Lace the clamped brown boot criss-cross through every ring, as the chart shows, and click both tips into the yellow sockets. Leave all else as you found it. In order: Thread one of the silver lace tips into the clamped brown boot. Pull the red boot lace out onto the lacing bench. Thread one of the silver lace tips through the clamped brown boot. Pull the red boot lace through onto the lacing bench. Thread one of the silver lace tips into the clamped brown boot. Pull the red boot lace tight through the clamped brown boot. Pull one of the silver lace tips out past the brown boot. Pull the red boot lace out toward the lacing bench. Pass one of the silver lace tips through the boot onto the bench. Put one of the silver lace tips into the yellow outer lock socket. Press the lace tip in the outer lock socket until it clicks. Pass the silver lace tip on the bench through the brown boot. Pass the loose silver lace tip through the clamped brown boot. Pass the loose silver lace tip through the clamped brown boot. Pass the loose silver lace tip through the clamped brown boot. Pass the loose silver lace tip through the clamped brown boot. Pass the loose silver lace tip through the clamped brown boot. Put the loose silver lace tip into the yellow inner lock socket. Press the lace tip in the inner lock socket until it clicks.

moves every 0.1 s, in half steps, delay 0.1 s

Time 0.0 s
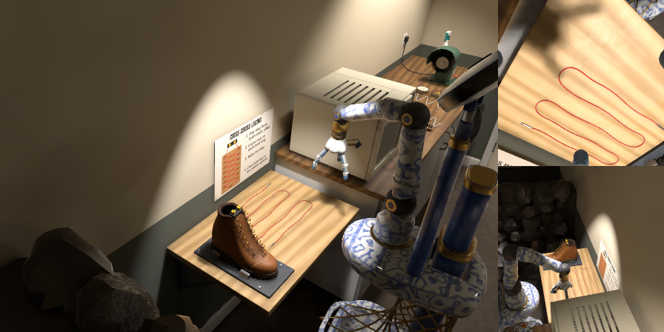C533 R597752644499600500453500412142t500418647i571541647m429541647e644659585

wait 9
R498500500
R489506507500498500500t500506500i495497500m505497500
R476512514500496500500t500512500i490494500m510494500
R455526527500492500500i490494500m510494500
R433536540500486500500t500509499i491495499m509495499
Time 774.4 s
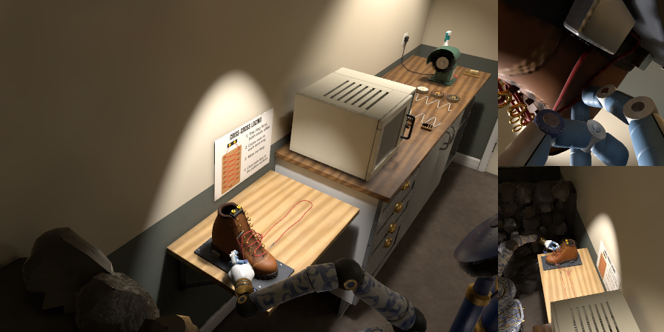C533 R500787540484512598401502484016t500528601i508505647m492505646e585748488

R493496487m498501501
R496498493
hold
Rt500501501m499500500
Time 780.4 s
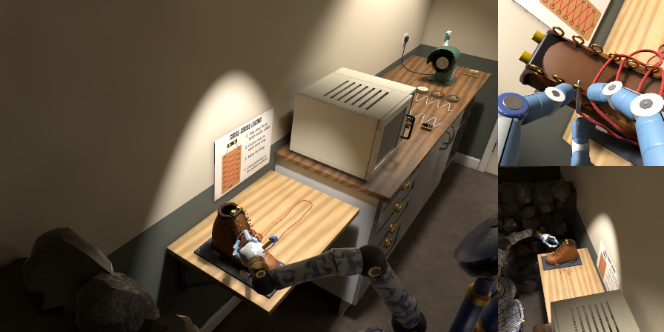C533 R507764541476517595521597488024t500485647i513508647m474515647e600735490

hold
hold
R497502503497504503500
R493504506495506503500
R492508508493506506500
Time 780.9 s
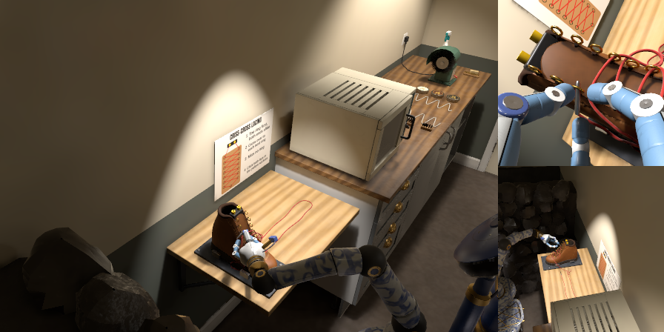C533 R506764541476518596520597487024t500485647i513508647m474515647e600735490

R492506508492506508500
R490506509491508506500
R491506506493506504500
R495504503497504503500i499501500
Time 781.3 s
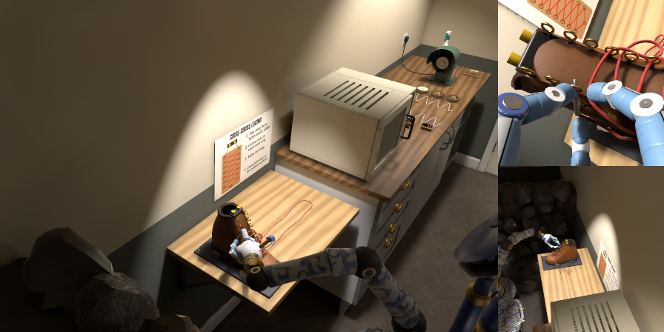C533 R505766543480522595515597480025t500485647i514507647m474515647e596738490

Ri498504500
Ri497506500
Ri496509500
Ri496509500
Ri496509500
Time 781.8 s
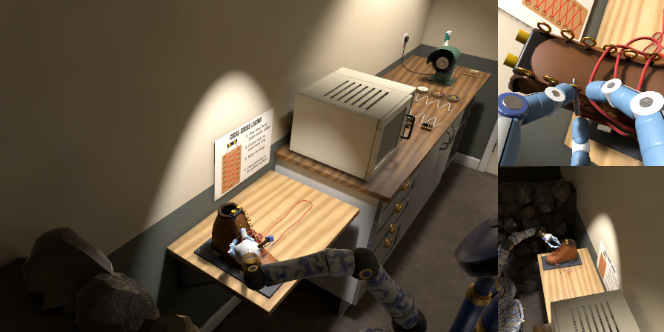C533 R504766543482524596514597479025t500485647i514506646m474515647e595739491

Ri495509501
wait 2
R496504501502502500500
R496504499506506499500
R493506497512512499500i496509500
R495506495512514499500
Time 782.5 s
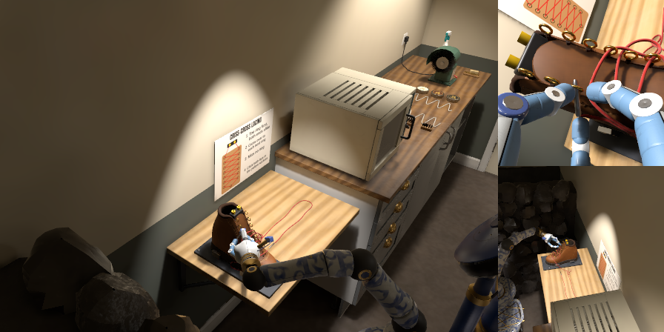C533 R504766543484522596514597480025t500485647i514507647m474515647e594740490

R495506495510512500500i496509499
R497504497506506501500
R497504497
Ri495508499
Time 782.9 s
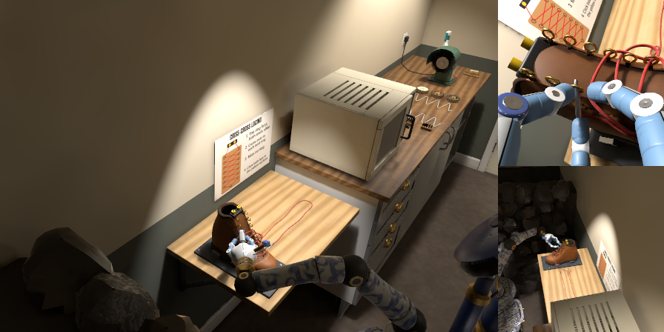C533 R504766543492515599513598487025t500485647i514507647m474515647e588745488

R497502497500500500500
hold
Ri495508498
R499504496
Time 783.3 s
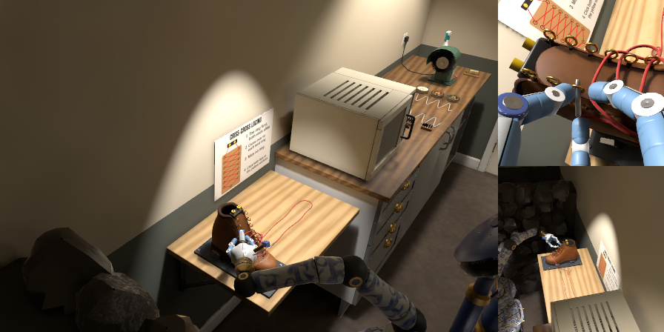C533 R504766543493514599513598487026t500485647i515508647m474515647e588745488

hold
Ri495508499
R501502494
R501500494i495508499
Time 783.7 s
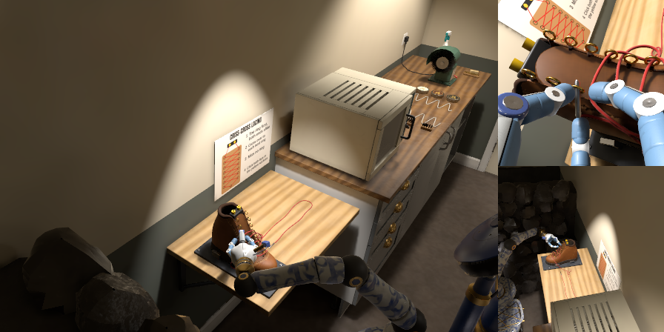C533 R504766543493514599513598487026t500485647i515508646m474515647e588745488

R503498493
R501496496i495506498
R502496500
Ri500502499
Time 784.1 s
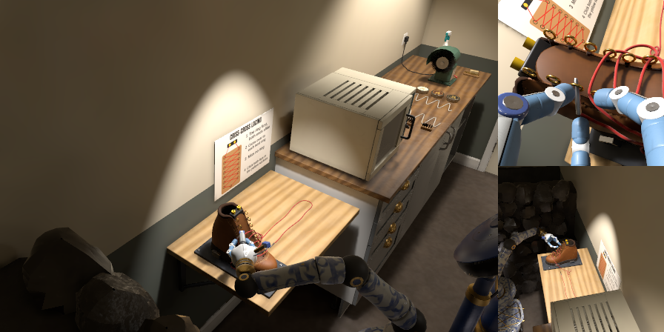C533 R504766542492514599513598487027t500485647i511516646m474515647e589744488

Ri500501500
hold
Ri501494501
Ri502491501
Ri502491501
